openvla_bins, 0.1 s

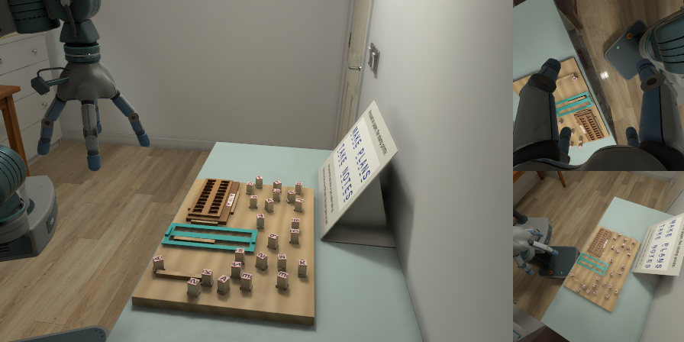R -316 -55 835, -3 90 43, -30 -42 85, 160, tips 0 -93 158, 93 0 158, 0 93 158, -93 0 158. Base. Camera 635, 3 -90 -43

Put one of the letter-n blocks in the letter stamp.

128 128 128 128 128 128 255 128 128 128 128 128 128 128 128 128 128 128 128 131 128 127
